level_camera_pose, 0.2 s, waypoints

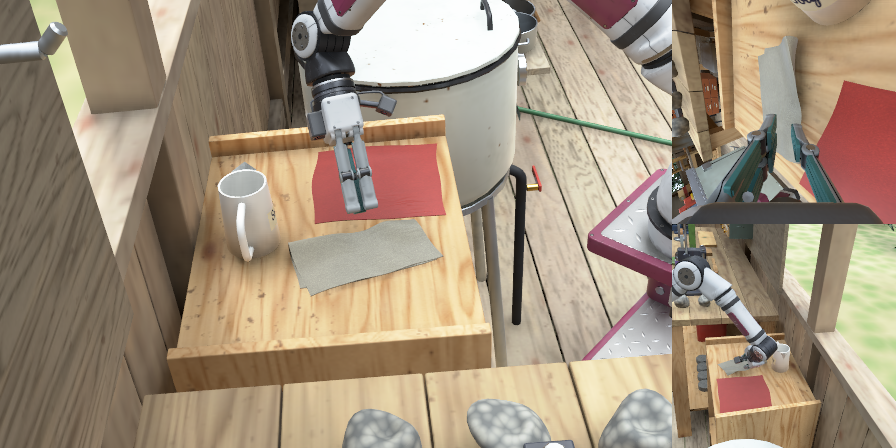R -41 734 1010, 15 75 -65, -17 67 72, 18. Camera 1590, -6 61 79, 99 10 0
R490683503515575435483567572018

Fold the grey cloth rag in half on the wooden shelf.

R486680500510584447479554582012
